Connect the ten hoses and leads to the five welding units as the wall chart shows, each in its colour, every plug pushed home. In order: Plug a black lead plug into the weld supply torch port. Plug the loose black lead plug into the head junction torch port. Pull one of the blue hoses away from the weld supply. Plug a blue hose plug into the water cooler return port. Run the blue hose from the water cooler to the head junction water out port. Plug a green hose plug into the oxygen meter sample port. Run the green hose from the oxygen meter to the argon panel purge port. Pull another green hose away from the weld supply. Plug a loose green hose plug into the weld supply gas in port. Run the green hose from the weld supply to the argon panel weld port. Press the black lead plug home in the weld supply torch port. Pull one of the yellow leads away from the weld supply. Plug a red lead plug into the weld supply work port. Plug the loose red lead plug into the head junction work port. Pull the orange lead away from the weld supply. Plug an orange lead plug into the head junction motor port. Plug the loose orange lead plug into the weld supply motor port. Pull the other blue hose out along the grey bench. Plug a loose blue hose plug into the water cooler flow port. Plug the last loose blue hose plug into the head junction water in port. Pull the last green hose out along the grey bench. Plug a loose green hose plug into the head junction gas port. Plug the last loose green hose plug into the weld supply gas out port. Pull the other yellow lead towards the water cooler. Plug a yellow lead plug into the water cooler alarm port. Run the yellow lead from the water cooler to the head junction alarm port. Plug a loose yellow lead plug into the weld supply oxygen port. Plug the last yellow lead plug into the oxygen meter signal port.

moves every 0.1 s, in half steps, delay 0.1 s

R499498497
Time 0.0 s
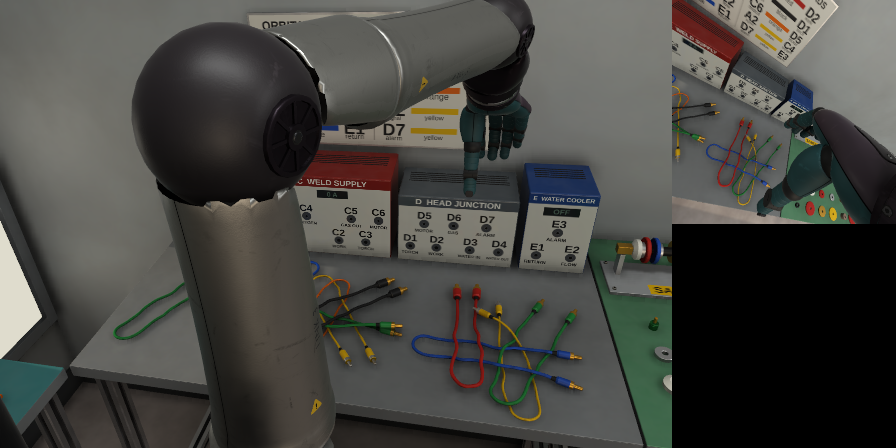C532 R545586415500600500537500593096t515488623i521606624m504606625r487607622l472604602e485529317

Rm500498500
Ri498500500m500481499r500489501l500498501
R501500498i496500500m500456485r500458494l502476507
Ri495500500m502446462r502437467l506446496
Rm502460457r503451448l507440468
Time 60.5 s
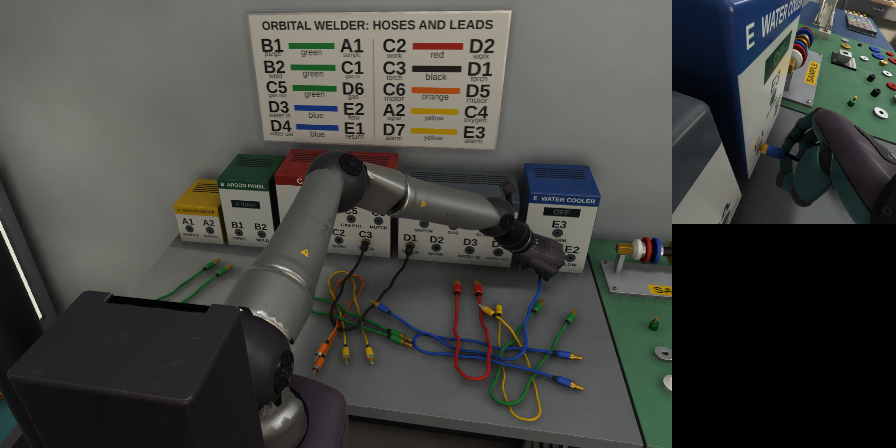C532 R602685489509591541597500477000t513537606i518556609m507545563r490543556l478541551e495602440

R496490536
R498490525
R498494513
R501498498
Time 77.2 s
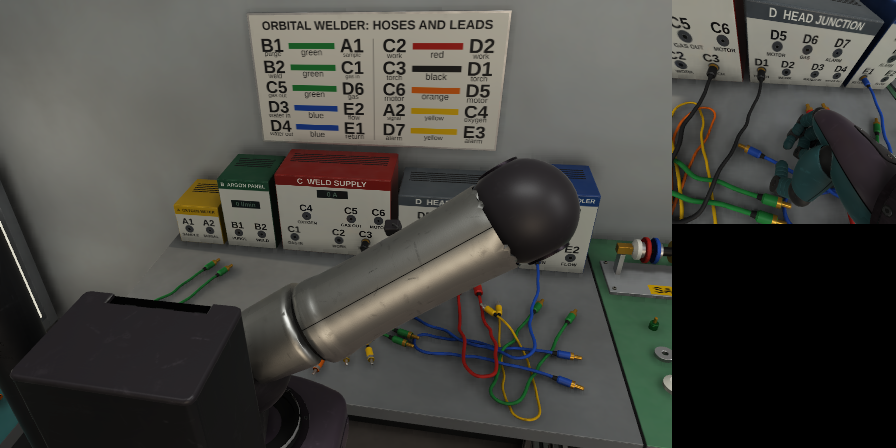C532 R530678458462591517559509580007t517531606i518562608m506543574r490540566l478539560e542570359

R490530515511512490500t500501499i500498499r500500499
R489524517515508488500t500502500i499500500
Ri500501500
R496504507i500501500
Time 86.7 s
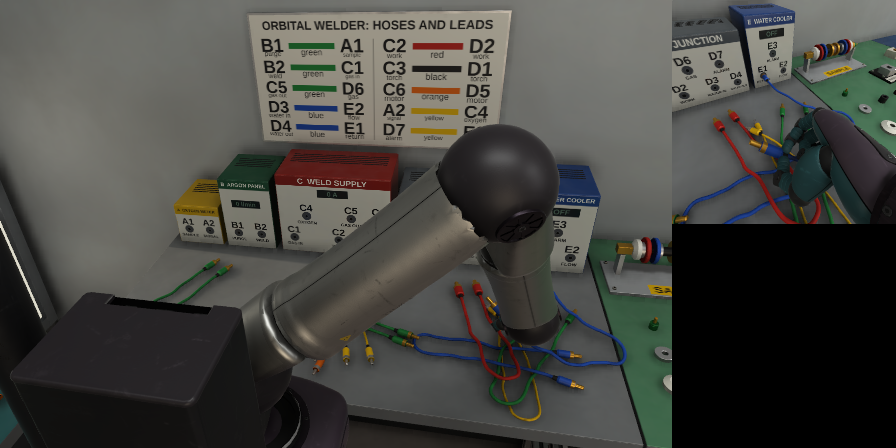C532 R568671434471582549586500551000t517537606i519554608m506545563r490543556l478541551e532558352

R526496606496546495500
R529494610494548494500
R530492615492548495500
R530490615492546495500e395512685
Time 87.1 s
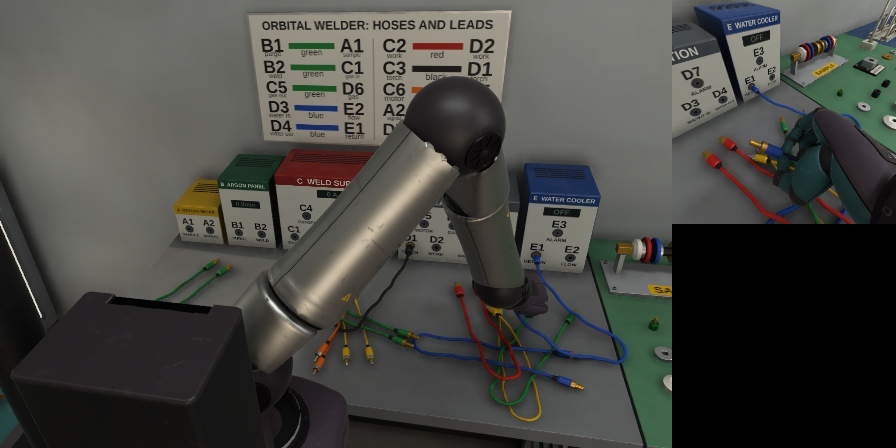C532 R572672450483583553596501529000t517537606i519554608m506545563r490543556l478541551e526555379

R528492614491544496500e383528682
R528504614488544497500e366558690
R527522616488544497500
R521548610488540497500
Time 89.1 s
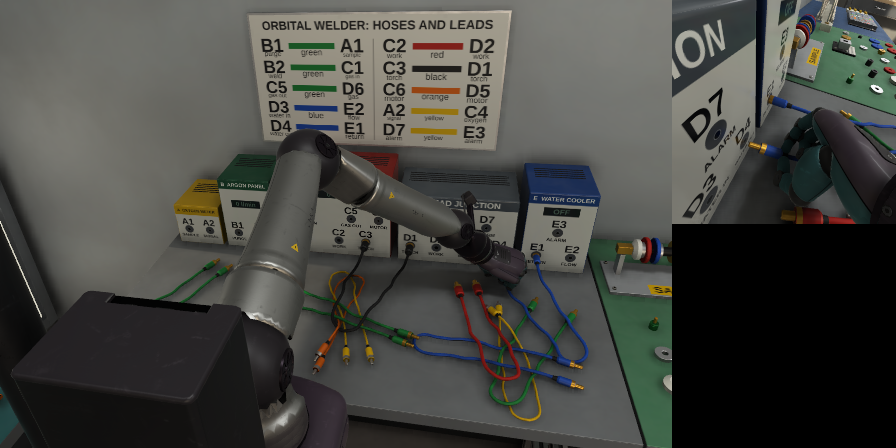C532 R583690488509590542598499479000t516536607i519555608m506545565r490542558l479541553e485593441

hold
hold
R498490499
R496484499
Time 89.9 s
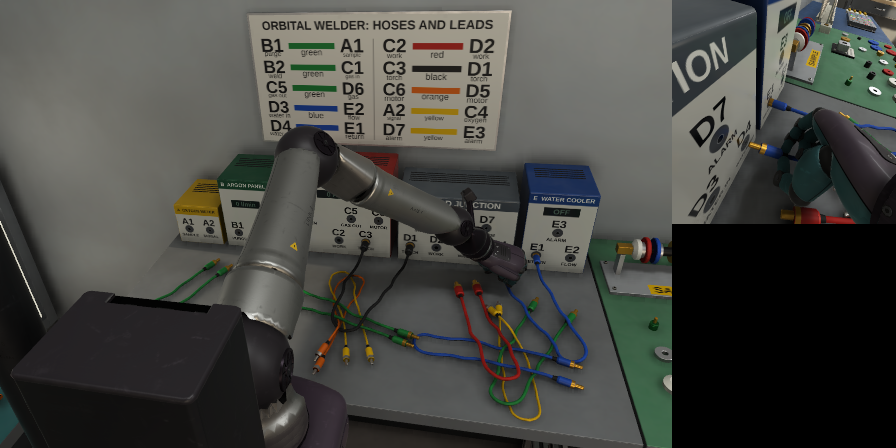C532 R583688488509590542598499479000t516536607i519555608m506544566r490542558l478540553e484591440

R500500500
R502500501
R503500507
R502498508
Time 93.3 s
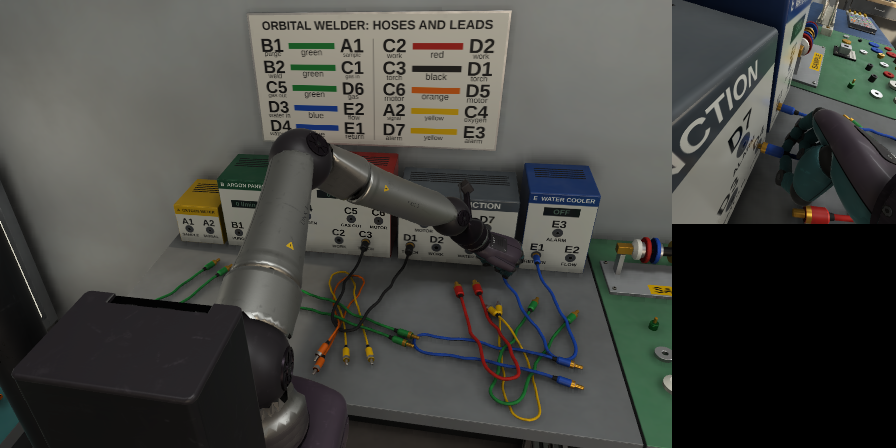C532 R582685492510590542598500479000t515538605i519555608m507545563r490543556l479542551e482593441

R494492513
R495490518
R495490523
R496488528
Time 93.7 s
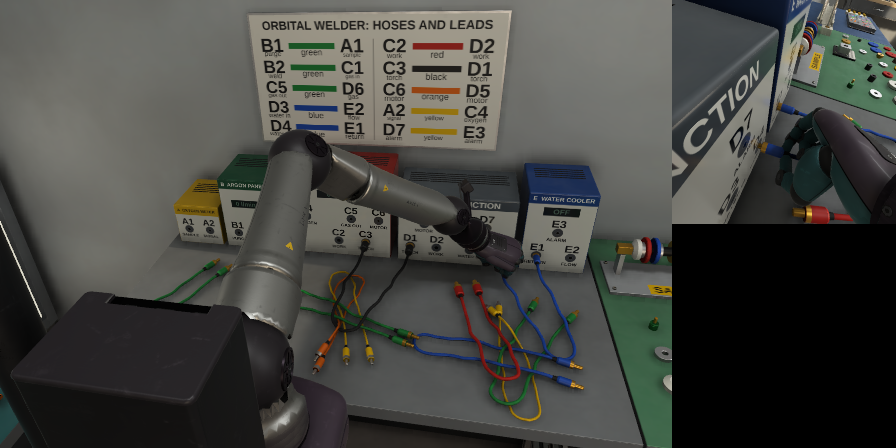C532 R582685492509590542598500478000t515538605i519555608m507545563r490543556l479542551e482593441

R495488533
R494488534
R495488537
hold
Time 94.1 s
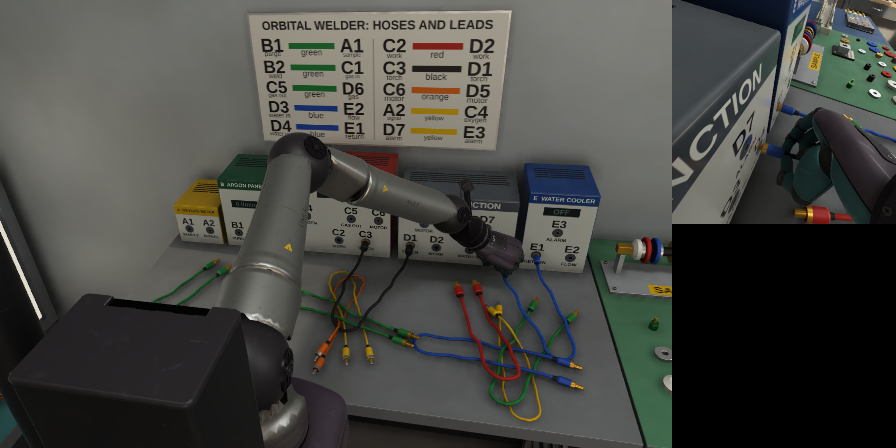C532 R582685493510591541597500478000t513539605i518556609m507545563r490543556l479542551e481595442

R495490533
R497494519
R498496506
R499498502
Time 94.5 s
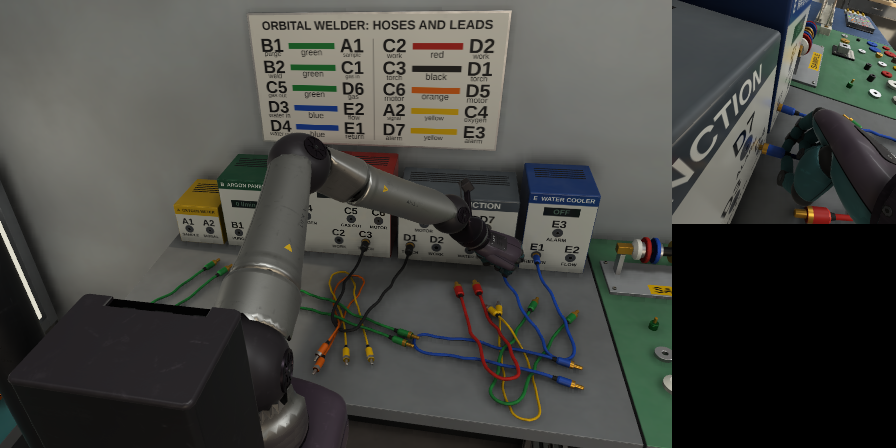C532 R582685493510590542597500478000t513539605i518556609m507545563r490543556l479542551e481595442

R497498501
R496496502
hold
hold
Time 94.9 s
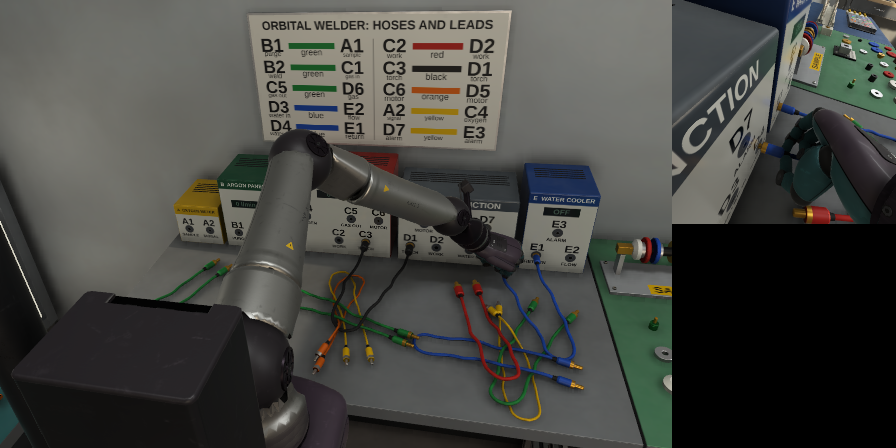C532 R582685492510590542598500479000t515538605i519555608m507545563r490543556l479542551e482593441

hold
R496494509
R495492516
R494490520
R492488526
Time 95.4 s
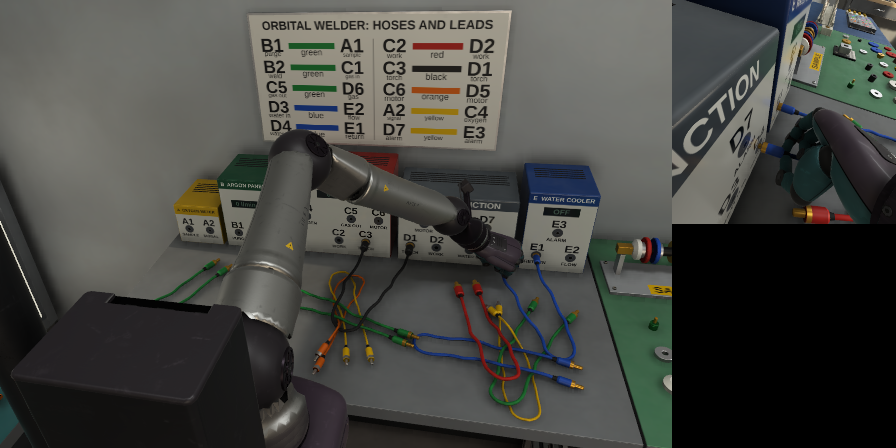C532 R582685492509590542598500479000t515538605i519555608m507545563r490543556l479542551e482593441

R494488532
R493488536
R495488537
R495488540
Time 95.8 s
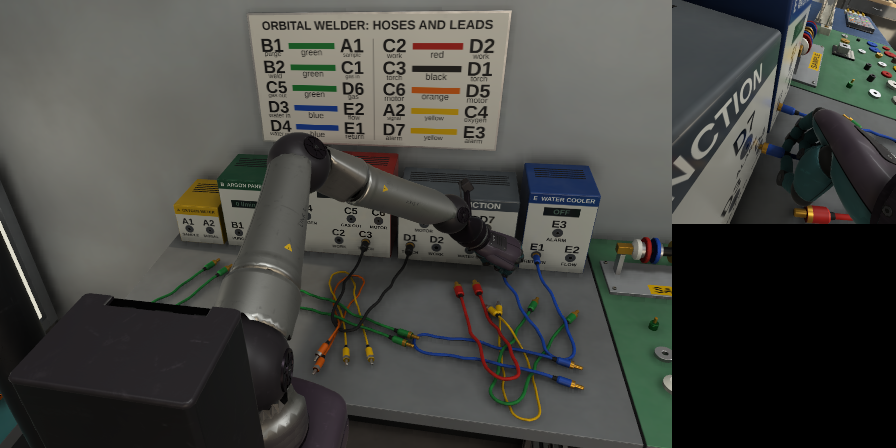C532 R582685493510591541597500478000t513539605i518556608m507545563r490543556l479542551e481595442

hold
R494490534
R497492519
R498496506
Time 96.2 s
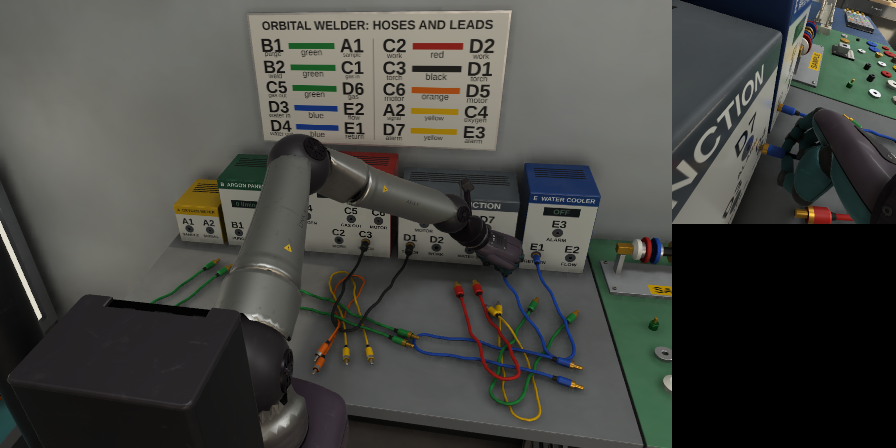C532 R582685493510591541597500477000t513539605i518556608m507545563r490543556l479542551e481595442

R498498499
R497498498
hold
hold
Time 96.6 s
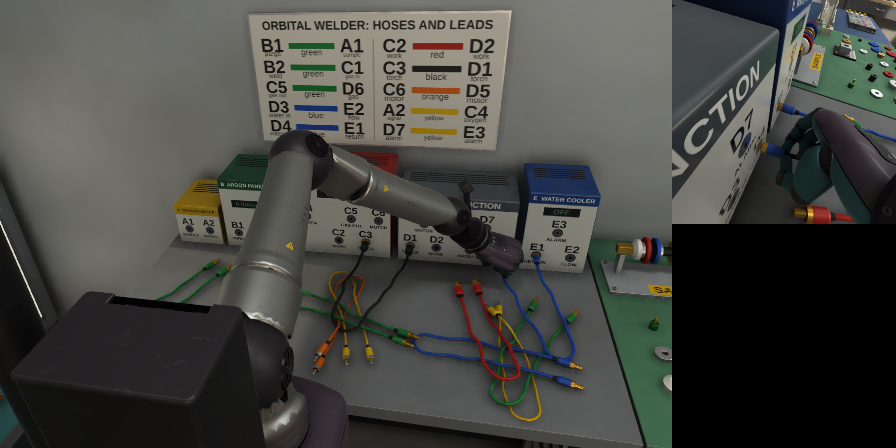C532 R582685493510590542598500479000t514539605i519556608m507545563r490543556l479542551e482593442

hold
hold
R496494509
R495492516
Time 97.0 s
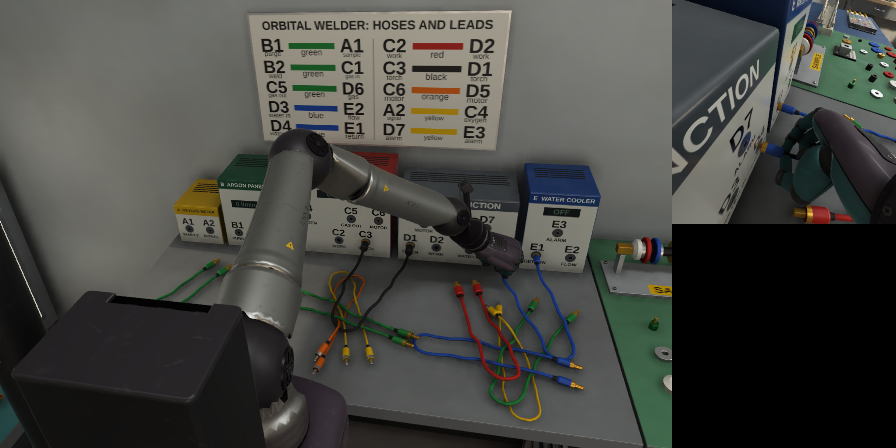C532 R582685492510590542598500479000t515538605i519555608m507545563r490543556l479542551e482593441

R494490520
R494488527
R494488532
R493488536
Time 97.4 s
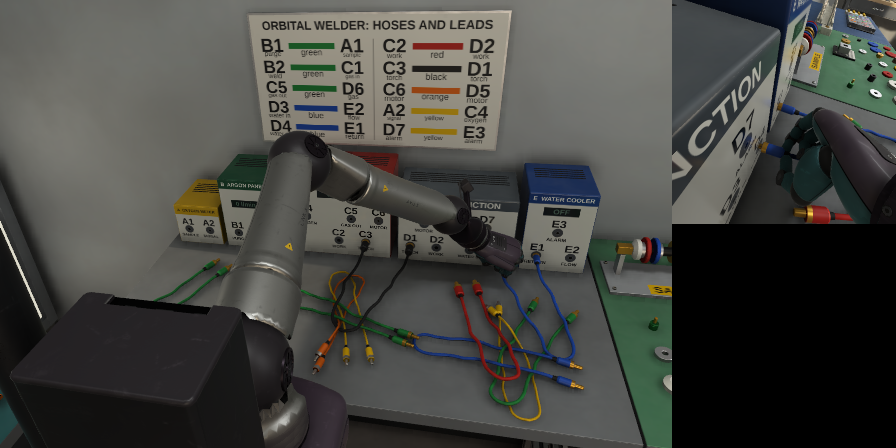C532 R582685493509591541598500478000t514539605i519556608m507545563r490543556l479542551e481594442

R494488539
R495488540
R497490534
R495488530
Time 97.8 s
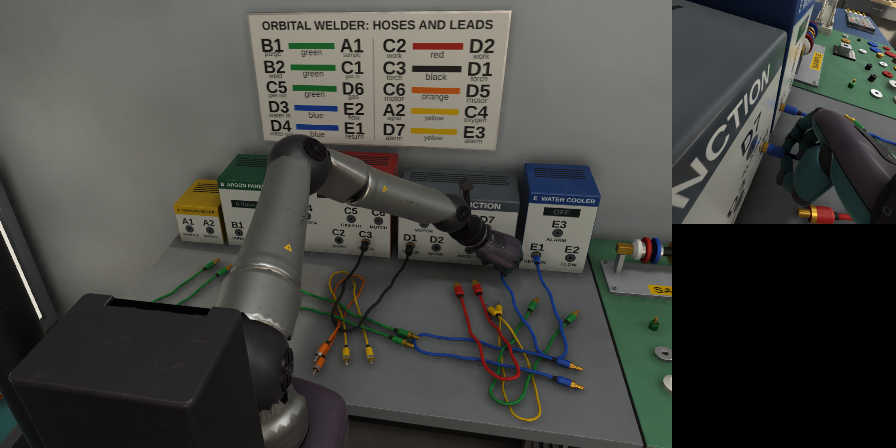C532 R582685494510591541597500478000t513539605i518556608m507545563r490543556l479542551e481596442

R497492515
R498496499
R500496493
R498496492
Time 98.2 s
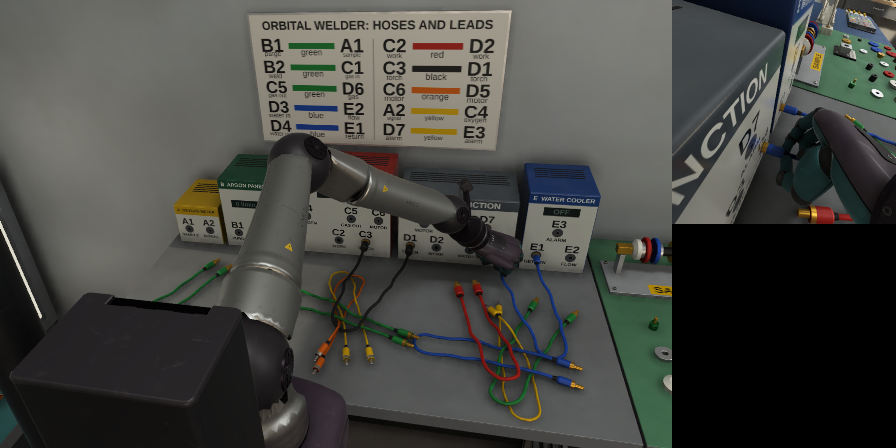C532 R582685494510590542598500478000t514539605i519556608m507545563r490543557l479542551e481595442

hold
hold
hold
hold
R498496499t504515491i504484489
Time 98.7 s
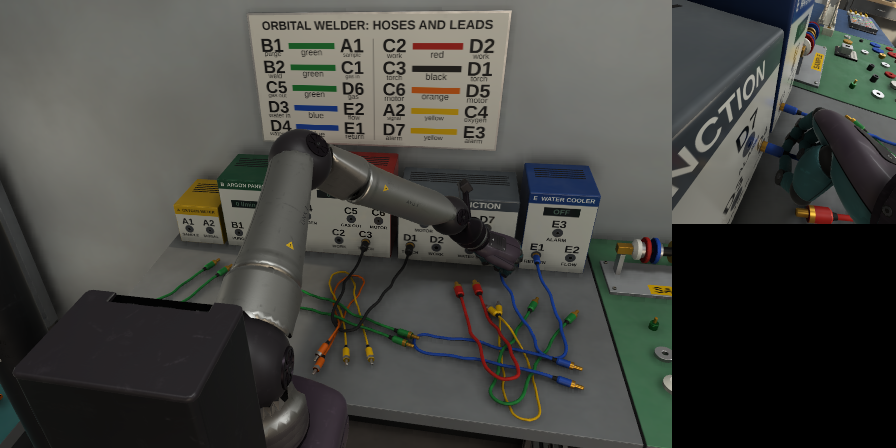C532 R582685493509590542598500479000t515538605i519555608m507545563r490543557l479542551e482593442

R500496500t503507496i502493494m500499505r500499502l500500502
R500496500t502497500i500503498m500501507r500498507l501497505
Rt502493502i499507499m500499510r500498505l500498504
R500496500t502492502i499507499l500499503
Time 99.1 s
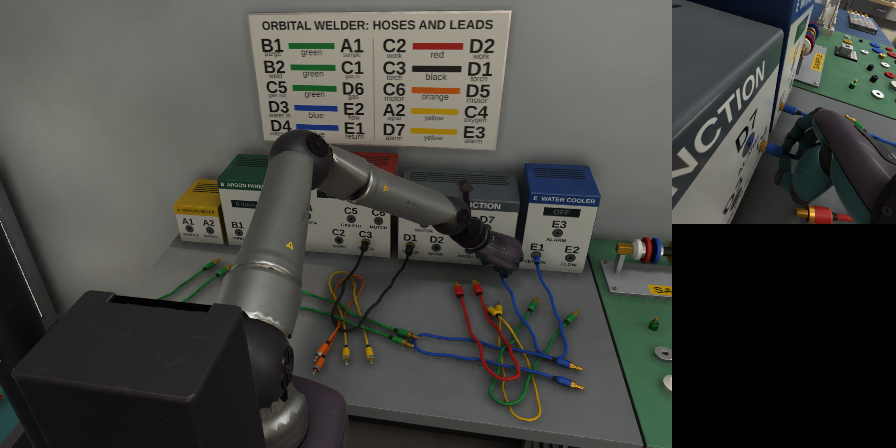C532 R582685493509590542598500479000t516537605i519557608m507544567r490542559l479541554e482593441

Rt501495501i499505501m500500502r500500502l500500502
Ri500501501m500500501
Rt500501499r500500502l500500502
R499496497i500499500r500500502l500500502
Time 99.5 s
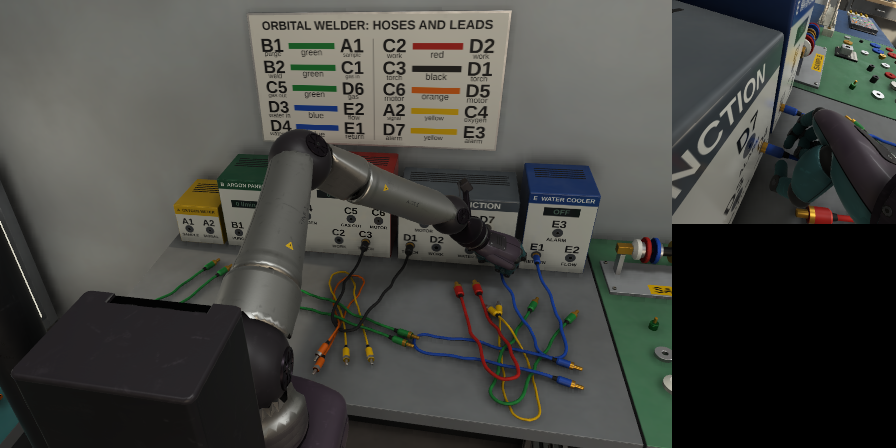C532 R582685494509590542598499479008t518531607i518563608m507544574r490541564l479539557e482593441

R499480497
R497462493r500500502
R484446473
R468442450
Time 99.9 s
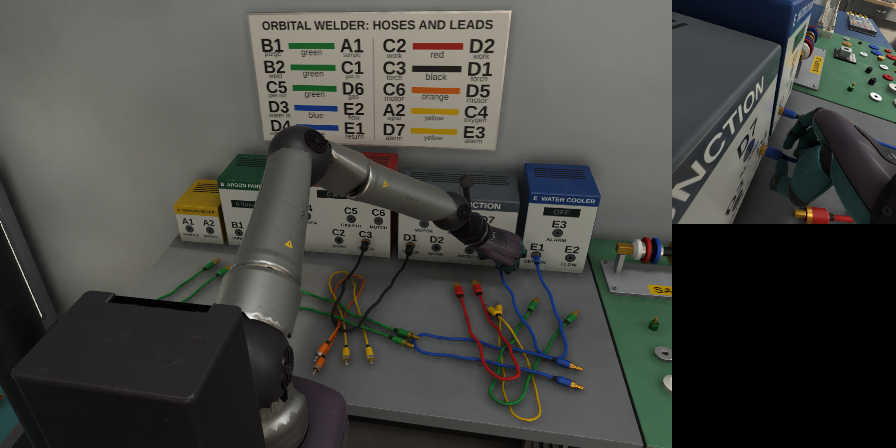C532 R582682493509590543598499479006t518532606i518563608m507543574r490541566l478539559e481591441

R452446428
R444456418
R449468424
R460478438
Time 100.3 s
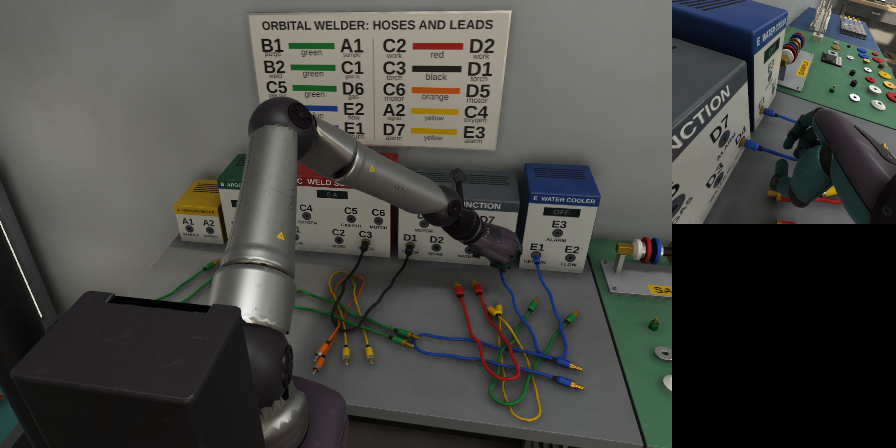C532 R575673482510590543598499479006t518532606i518563608m507543574r490541566l478539559e477578436

R476486460
hold
hold
R498498496
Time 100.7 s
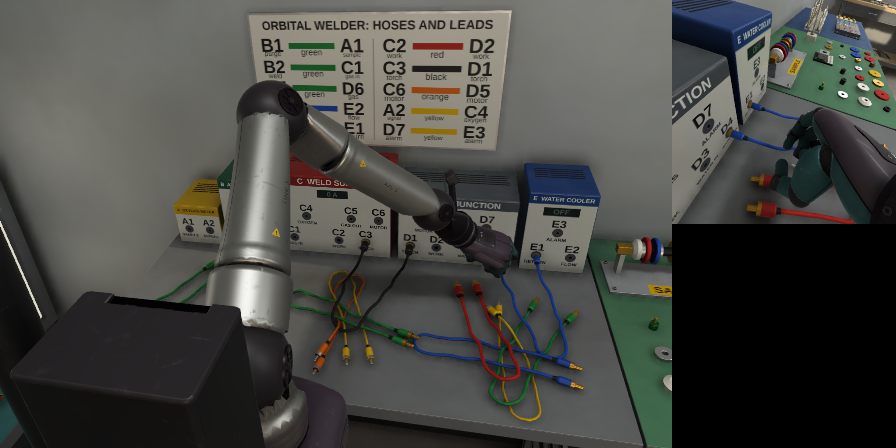C532 R571671476510590543598499479006t518532606i518563608m507543574r490541566l478539559e474571432

hold
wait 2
B499506500
B498516500
B497527500
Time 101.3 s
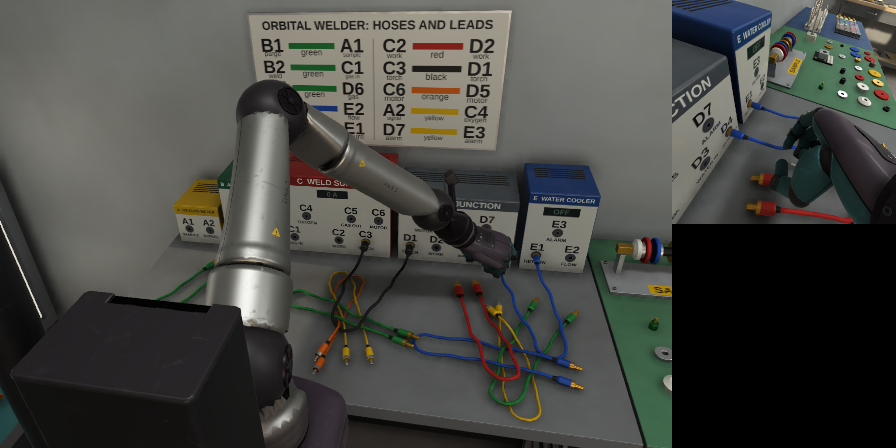C532 R570671476509590542598500479006t518532606i518563608m507543574r490541566l478539559e473571432

B496537501
B495547501
B494554501
B494559501
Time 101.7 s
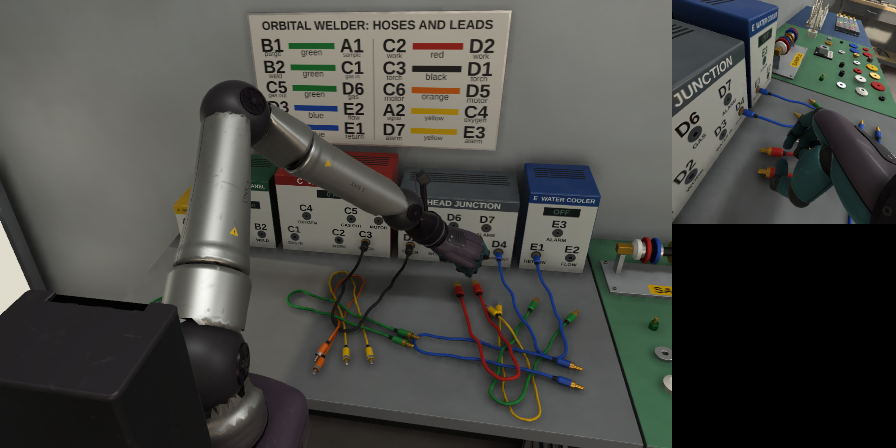C532 R554671478509590543598500480006t518532606i518563608m507543574r490541566l478539559e457570434

B493562501
B493564501
B493564501
B493562501
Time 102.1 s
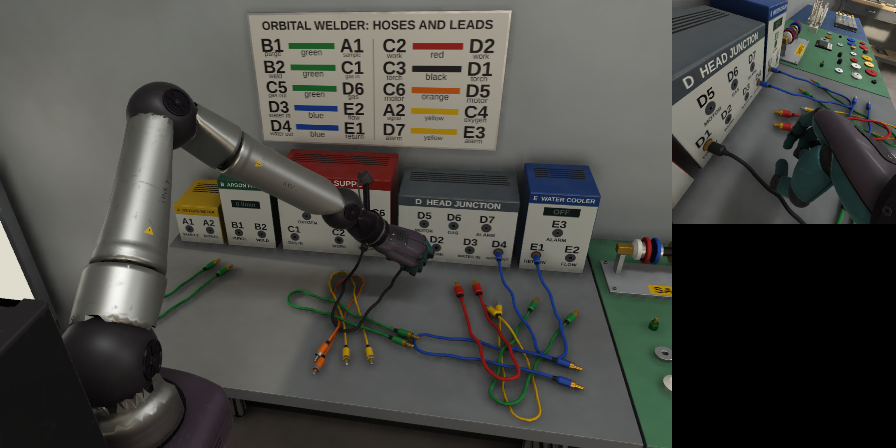C532 R526671481509590542598499480006t518532606i518563608m507543574r490541566l478539559e430571436

B493558501
B494551501
B496543501
B497534501
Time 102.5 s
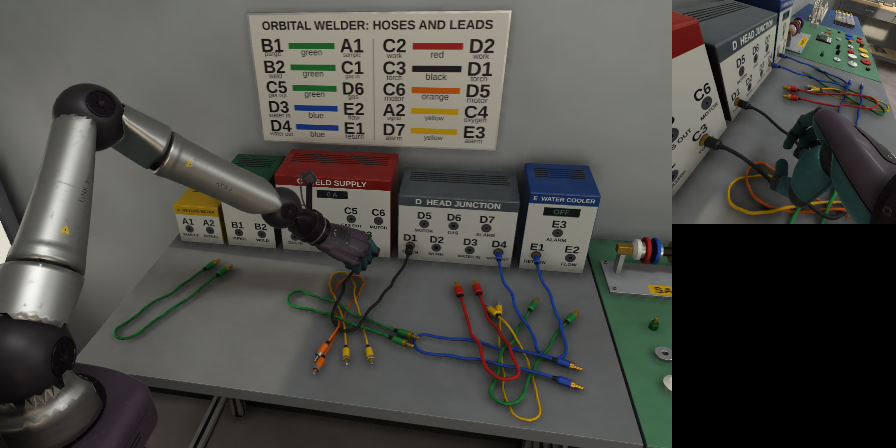C532 R500671483509590543598499480006t518532606i518563608m507543574r490541566l478539559e404571439

B497525500
B498514500
hold
hold
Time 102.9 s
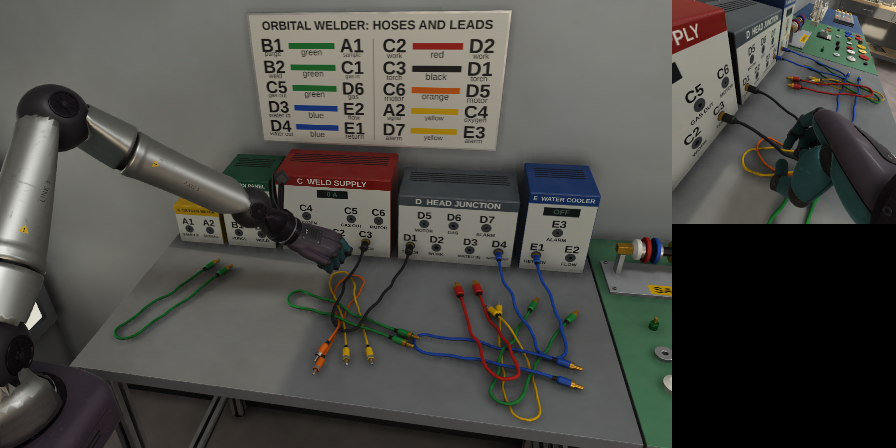C532 R488671485509590542598499480006t518532606i518563608m507543574r490541566l478539559e392571440

hold
hold
hold
hold
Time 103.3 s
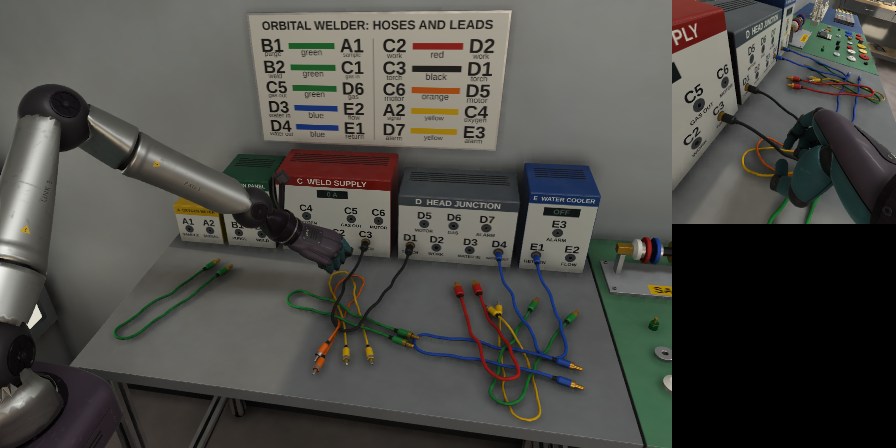C532 R489671485509590543598499480006t518532606i518563608m507543574r490541566l478539559e392571440

hold
R476508504500506500500
R445518512499512502500
R399524522499524502500
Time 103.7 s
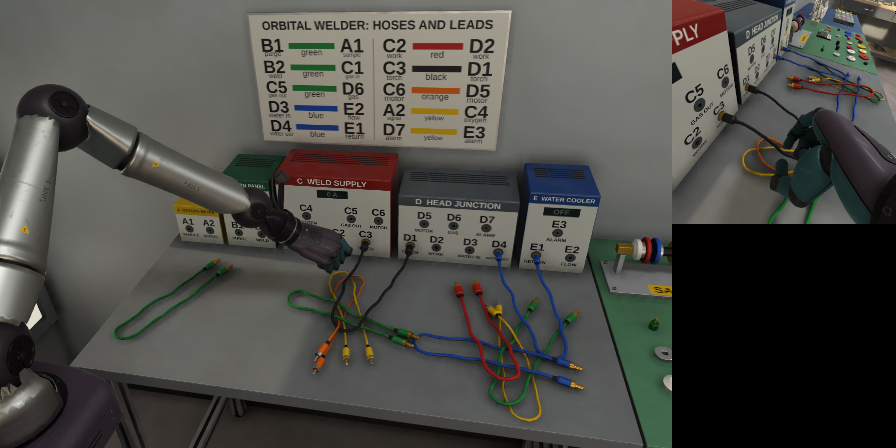C532 R488671485509590543598500480006t518532606i518563608m507543574r490541566l478539559e391571440

R364520533497534501500
R339510541497544501500
R326500546498550499500
R322496546498550499500
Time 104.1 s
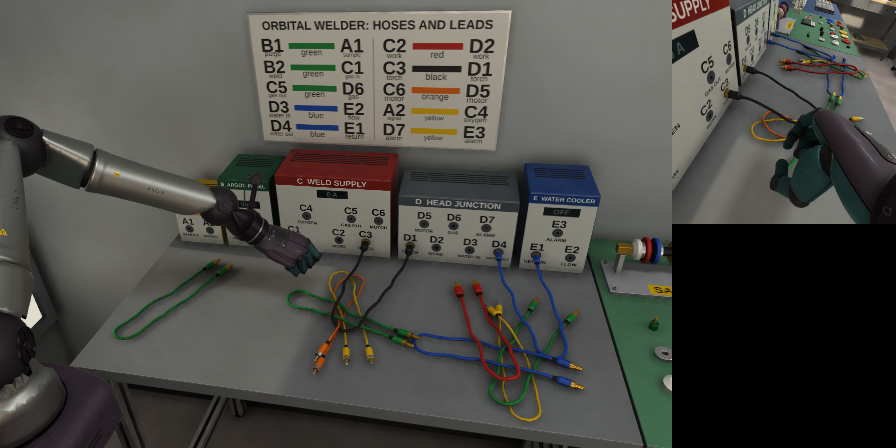C532 R469675489514591539593501464006t518532606i518563608m507543574r490541566l478539559e365586445

R321496547498546499500
R322498546497534501500
R324502545497522501500
R331514542
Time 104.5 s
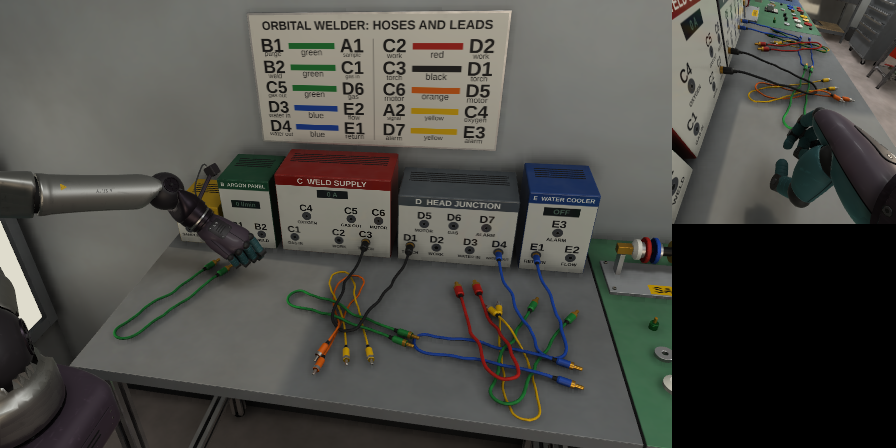C532 R441675497524591534582500442006t518532606i518563608m507543574r490541566l478539559e340603439

R343528538
R379540528
R417546517
R457536508
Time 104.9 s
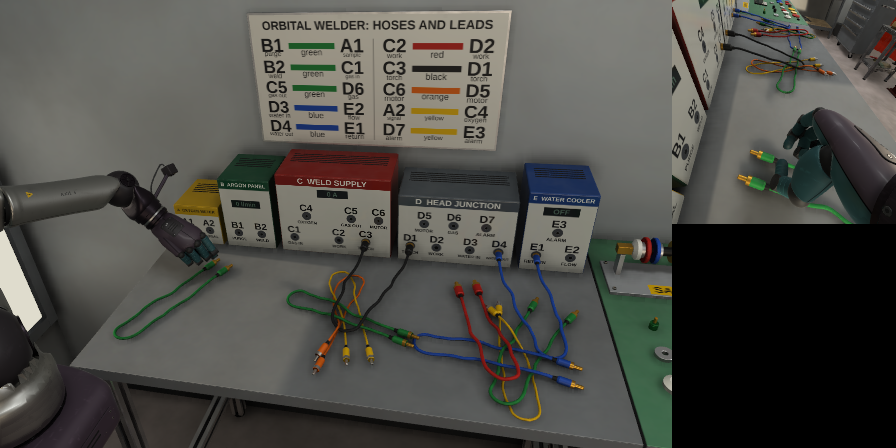C532 R416678503526591532579499438006t518532606i518563608m507543574r490541566l478539559e330608432

R479520503
hold
hold
hold
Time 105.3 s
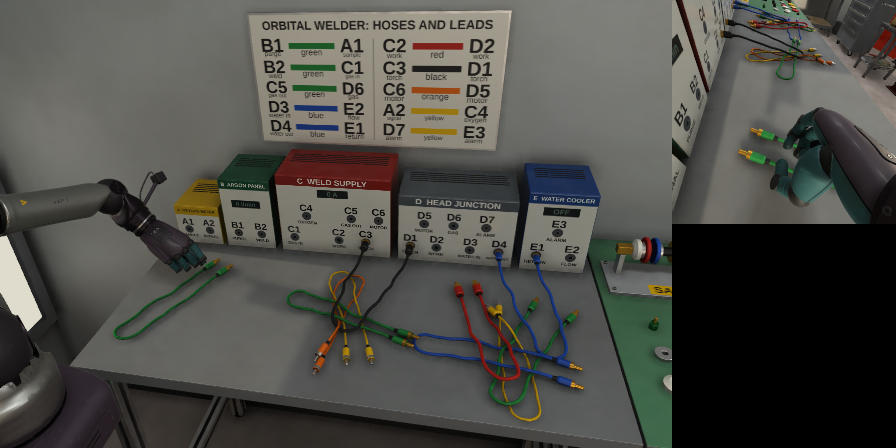C532 R410683504525591532579500438006t518532606i518563608m507543574r490541566l478539559e329611431

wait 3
R504498498
hold
hold
R510512507502498501500
R517526514502496501500
